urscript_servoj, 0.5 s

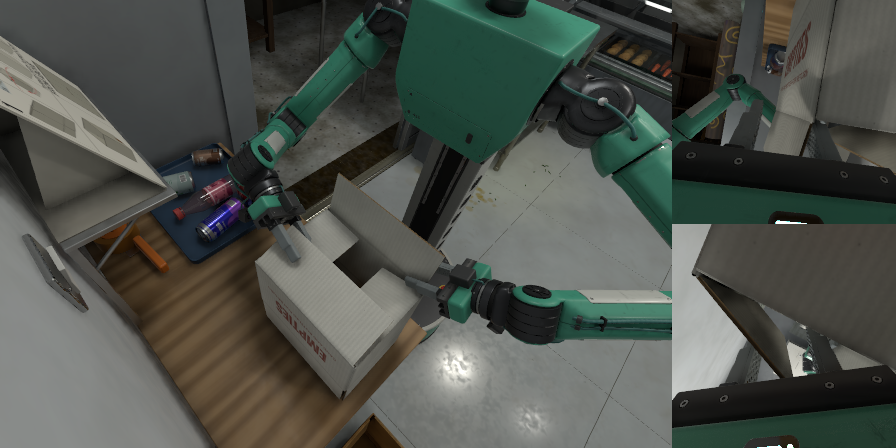R joints 33 22 -31 103 83 -61 -80, 597 1 1084, 18 93 -32, -80 -5 -59, 48. L joints 46 71 -61 121 126 -46 -66, 455 187 1066, 3 -88 -48, 100 4 -1, 45. Torso joints 736. Base. Camera 855 268 1667, -48 -37 -79, -69 72 9
servoj([0.5787, 0.3883, -0.5433, 1.7958, 1.4569, -1.0637, -1.3926]) # right
rq_move(144) # right
servoj([0.8023, 1.2454, -1.0627, 2.1078, 2.2025, -0.8022, -1.1490]) # left
rq_move(150) # left
set_torso([0.736])
set_base([0.000, 0.000, 0.0000])

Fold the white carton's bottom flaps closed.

servoj([0.5799, 0.3864, -0.5550, 1.7913, 1.4599, -1.0784, -1.3879]) # right
rq_move(142) # right
servoj([1.0569, 1.1506, -1.0566, 2.1122, 2.0714, -0.8875, -0.8056]) # left
rq_move(59) # left
set_base([0.000, 0.000, 0.0002])
